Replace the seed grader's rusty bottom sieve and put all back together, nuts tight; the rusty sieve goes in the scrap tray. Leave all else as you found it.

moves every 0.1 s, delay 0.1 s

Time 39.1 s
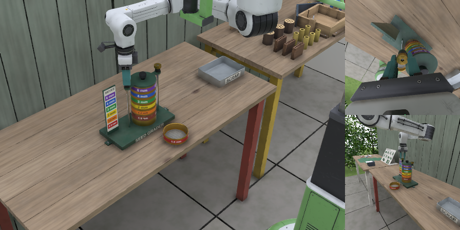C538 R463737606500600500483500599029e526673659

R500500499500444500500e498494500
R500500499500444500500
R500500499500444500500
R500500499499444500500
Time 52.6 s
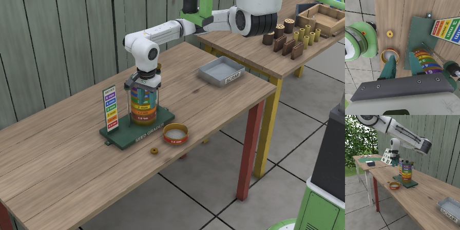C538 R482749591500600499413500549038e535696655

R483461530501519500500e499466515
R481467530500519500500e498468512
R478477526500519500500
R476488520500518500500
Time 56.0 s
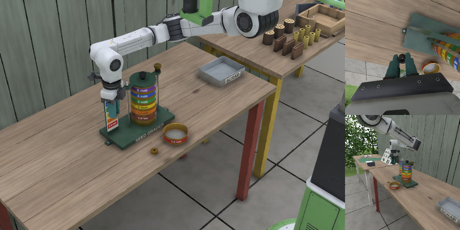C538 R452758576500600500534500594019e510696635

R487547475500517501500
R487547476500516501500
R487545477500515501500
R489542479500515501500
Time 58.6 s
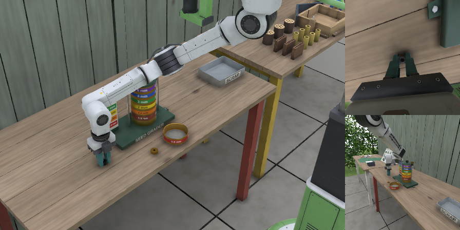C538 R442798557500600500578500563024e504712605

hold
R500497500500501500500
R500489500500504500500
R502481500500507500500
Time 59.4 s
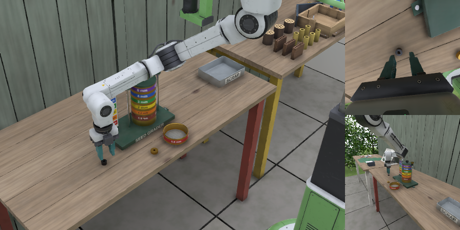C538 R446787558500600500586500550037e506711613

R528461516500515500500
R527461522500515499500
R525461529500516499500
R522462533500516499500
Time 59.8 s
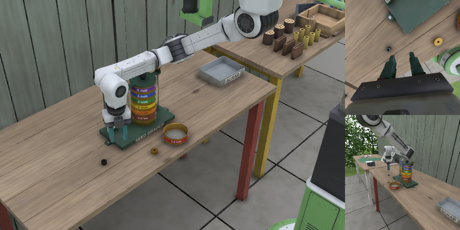C538 R458770564499600500595501530037e514710626

R520463536500516499500e519488531
R518463537500517499500e515473537
R518464539500517499500e515466539
R518466540500517499500e518465538
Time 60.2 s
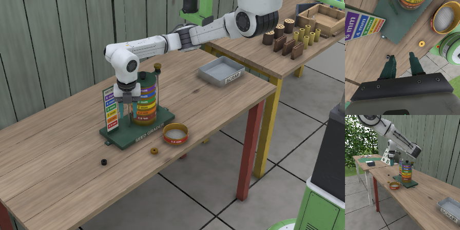C538 R467754579499600500600501506037e522704641

R518468541500517499500e524473533
R517468542500516499500e527472531
R518471543500516500500e530471529
R519474545500516500500
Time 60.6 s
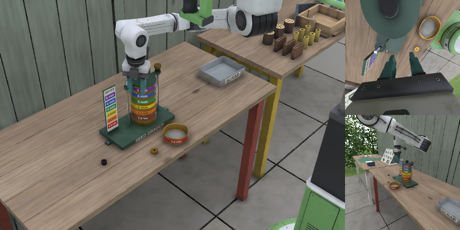C538 R474740597500600500598500481037e532691656

R521478546500515499500e540484522
R522483547500514499500e541477521
R521490546500513500500e542479518
R520496543500512500500
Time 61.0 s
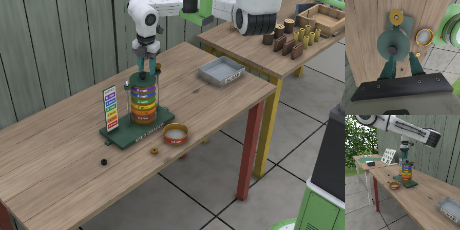C538 R483730617500600500591500459037e549682666

R517502537500510500500
R514508529500509500500
R509516518500507499500
R504519508500505499500
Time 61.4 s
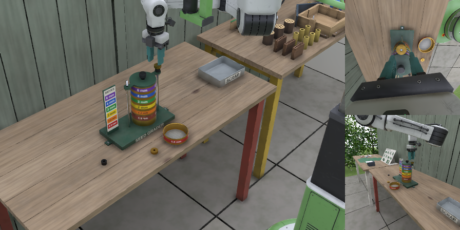C538 R490731633499600500583500445037e565680670

R501515502500504500500
R501510500501503500480
R500505499501502500500
R500502499
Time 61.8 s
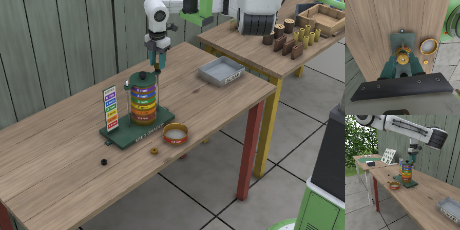C538 R492737636500600500579500439037e567683669

R500500500
hold
hold
hold
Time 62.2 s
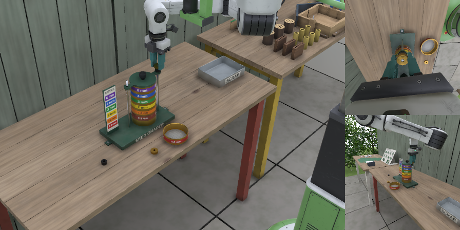C538 R492738635500600500579500439029e567684669

hold
R500500500500477500500
R500499500500455500500
R500499500500446500500
R500499500500445500500
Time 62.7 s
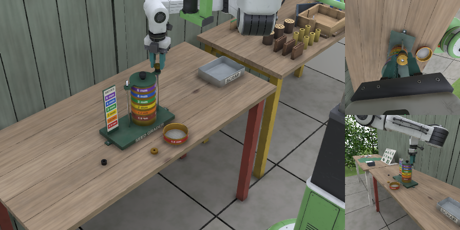C538 R492738635500600500597500477029e567681670

R500499500500446500500
R500500500500446500500
R500500500500445500500e499490502
R500500500500445500500
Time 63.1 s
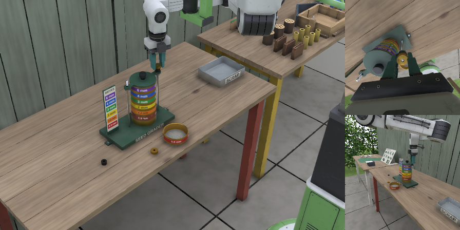C538 R491738635500600500583500556029e566674671

R501499500500446500500
R501499500500446500500
R501499500500445500500
R501499500500445500500e499492501
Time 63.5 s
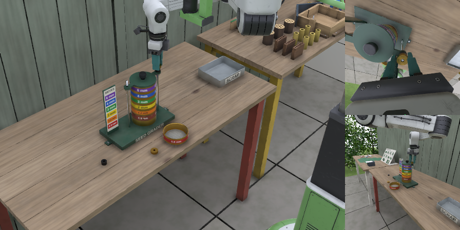C538 R491738635500600500516500599029e565669672

R501499500500446500500
R501499500500446500500
R501499500500445500500
R501499500500445500500
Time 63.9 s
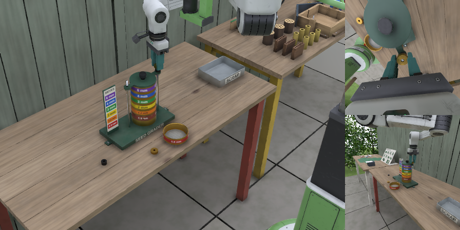C538 R491738635500600500439500579029e564665672

R501499500500446500500
R501499501500446500500e499495500
R500499501500445500500
R500499501500445500500
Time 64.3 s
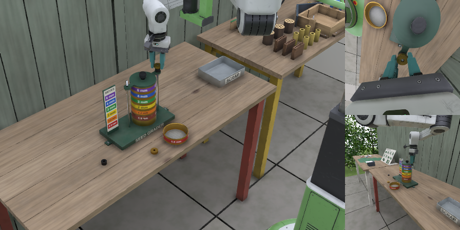C538 R492738635500600500400500510029e563662673

R500499501500446500500
R500499501500446500500
R500499501500445500500
R500499501500447500500
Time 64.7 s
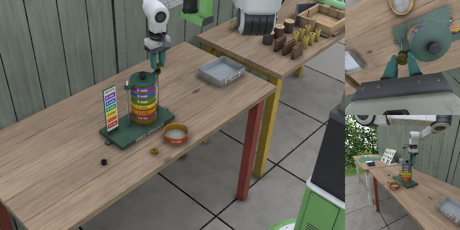C538 R492738635500600500425500434029e562659673

R500499501500457500500
R500500500500469500510
R500500500500483500509
R500500500500494500500
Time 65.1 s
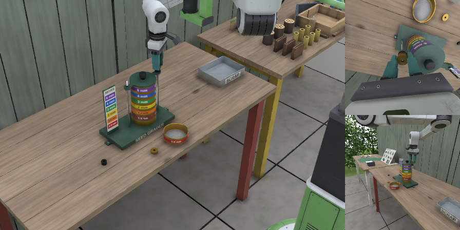C538 R492738635500600500473500404029e562656673

hold
hold
R500499500
R500499500500504500500
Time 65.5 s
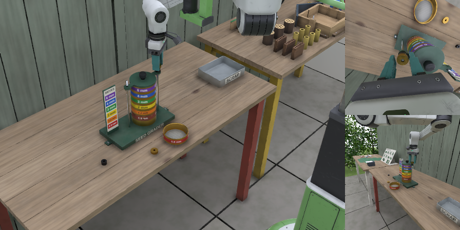C538 R492738635500600500475500403038e562656673

R500500500500522500500e502506500
R500500500500543500500
R500500500500552500500
R500500499500554500500
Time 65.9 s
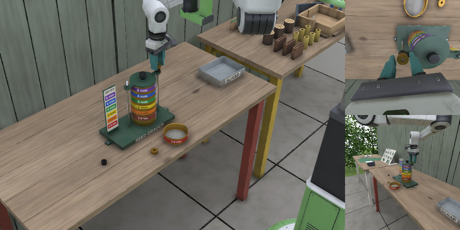C538 R492738635500600500437500423038e562658673

R500499500501554500500
R500499500501554500500e502509500
R500500500500554500500
R501500500500555500500
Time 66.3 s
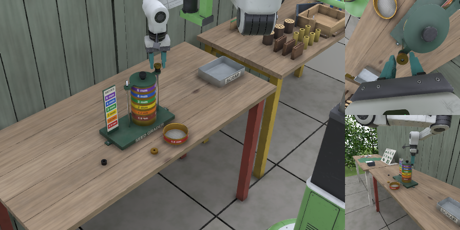C538 R491738635500600500400500492038e563660673

R501499500500555500500
R500500499500554500500
R500500500500554500500
R500499500500554500500
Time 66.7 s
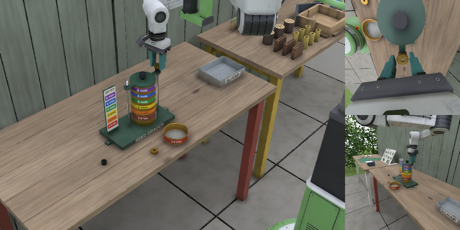C538 R492738635500600500426500568038e564663672

R500499500500554500500e503511499
R500500500501554500500
R500500500501554500500
R500499500500554500500
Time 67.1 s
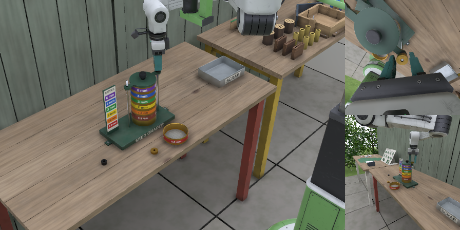C538 R492738635500600500498500600038e565667672

R500500500500554500500
R500500499500554500500e502513498
R500500499500554500500
R501500500500554500500
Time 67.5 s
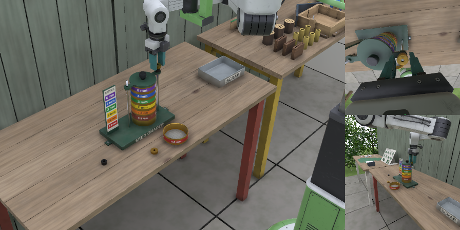C538 R491738635500600500571500570038e565672672

R500500501500555500500
R500499500500555500500
R500500500500554500500e501515496
R500500499500552500500
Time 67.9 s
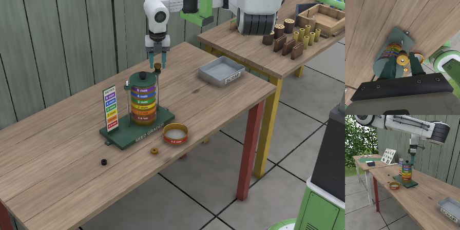C538 R492738635500600500600500495038e567677671

R500500499500543500500
R500499500500531499479
R500499500500518499500
R500500499500508500500
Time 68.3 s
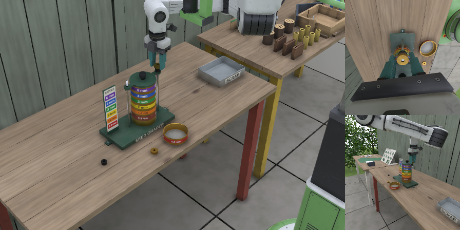C538 R492738635500600500581500442038e567682669

hold
hold
hold
hold
R500500500500477500500
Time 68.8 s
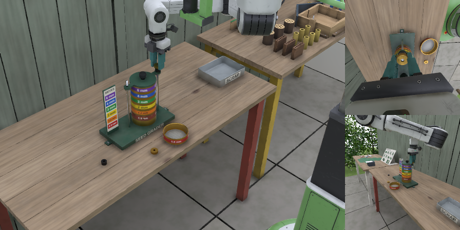C538 R492738635500600500579500439028e567682669

R500500500500454500500
R500500500500446500500
R500500500500446500500e499489503
R500500500500446500500
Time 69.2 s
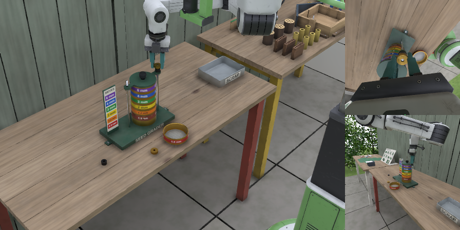C538 R492738635500600500600500498028e566678670

R500500500500446500500
R500500500500445500500
R500500500500445500500
R500500500500446500500
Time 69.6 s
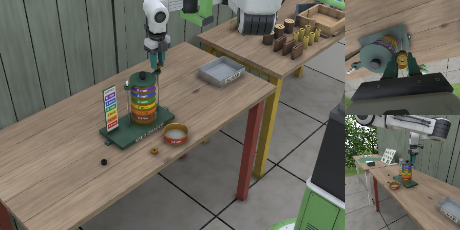C538 R492738635500600500570500572028e565672671

R500500500500446500500
R500500500500445500500e499493501
R500500500500445500500
R500500500500446500500
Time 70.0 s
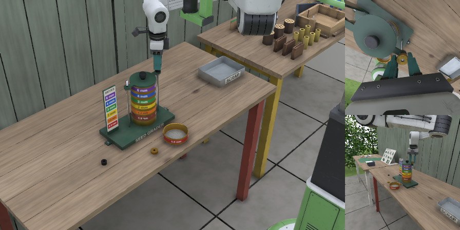C538 R492738635500600500495500600028e565668672

R500500500500446500500
R500500500500446500500
R500500500500445500500
R500500500500445500500e501495501
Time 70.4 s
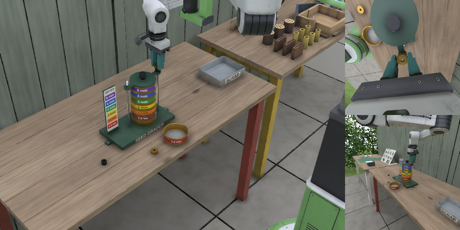C538 R492737635500600500424500565028e564663672

R500500500500446500500
R500500500500446500500
R500500500500445500500
R500500500500445500500
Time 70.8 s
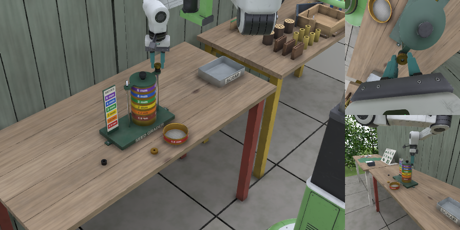C538 R492737635500600500401500489028e563660673

R500500500500446500500e499497500
R500500500500446500500
R500500500500447500500
R500500500500456500500
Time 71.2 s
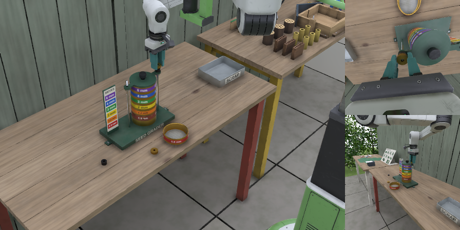C538 R492737635500600500439500420028e562658673

R500500500500468500510
R500500500500483500500
hold
hold
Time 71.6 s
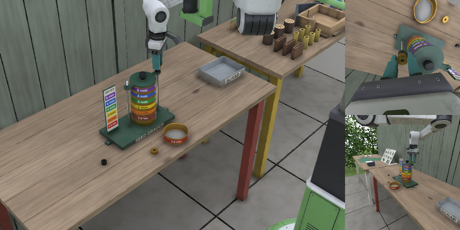C538 R492737635500600500475500403028e562656673

hold
hold
R500499500500504500500
R500499500500522500500
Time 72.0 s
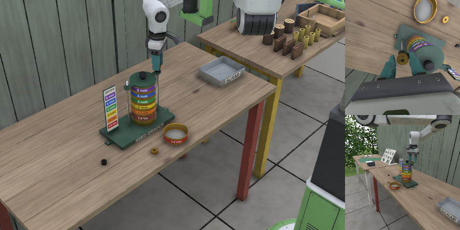C538 R492737635500600500474500403038e562656673

R500500500500542500500
R501500500500552500500e503509500
R501499500500554500500
R500500500500555500500
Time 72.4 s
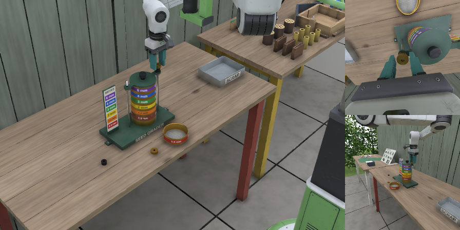C538 R492737635500600500423500437038e563658673

R500500500500555500500
R500500500500554500500
R500499500500554500500
R500500500500554500500
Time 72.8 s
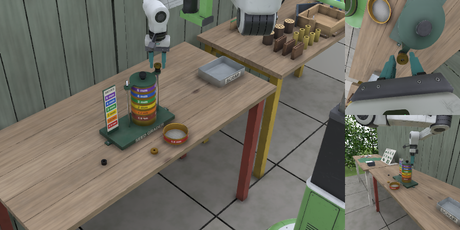C538 R492737635500600500401500513038e563660673

R500500499500554500500e503510500
R501500499500554500500
R500499500500554500500
R500499500500554500500
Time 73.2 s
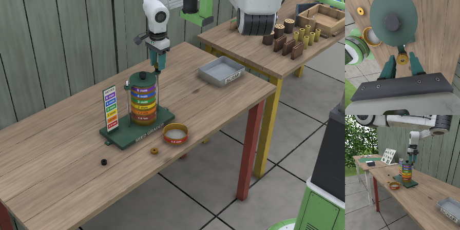C538 R492737635500600500441500581038e564664672

R500500500500554500500
R500500500500554500500e503512499
R500500500500555500500
R500500500500555500500
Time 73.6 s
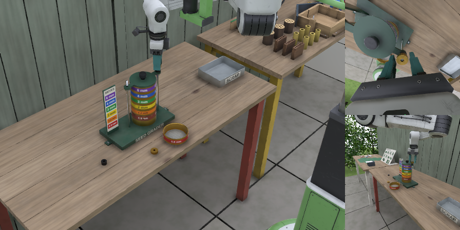C538 R492737635500600500519500598038e565668672

R500500500500554500500
R500499500500554500500
R501499499500554500500e502514497
R501500499500554500500
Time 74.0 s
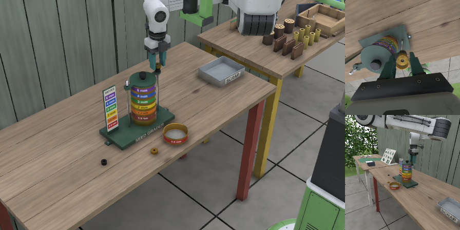C538 R492737635500600500584500554038e566672672

R500500500500554500500
R500500500500554499500
R500500500500552499500
R500500500500543500500
